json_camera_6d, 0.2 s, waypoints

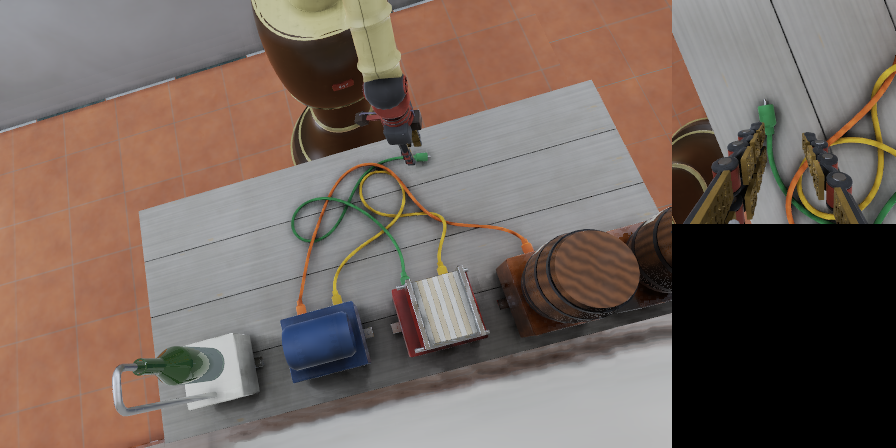R 185 -181 1103, 33 29 90, -10 96 -27, 38. Base. Camera 1119, -14 -28 -95
{"arm": {"position": [0.185, -0.181, 1.103], "rotation": [0.939, -0.004, -0.343, -0.095, 0.957, -0.272], "gripper": 0.038}, "base": [0.000, 0.000, 0.000]}

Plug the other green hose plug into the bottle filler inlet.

{"arm": {"position": [0.193, -0.198, 1.125], "rotation": [0.942, -0.107, -0.318, 0.014, 0.959, -0.282], "gripper": 0.038}, "base": [0.000, 0.000, 0.000]}
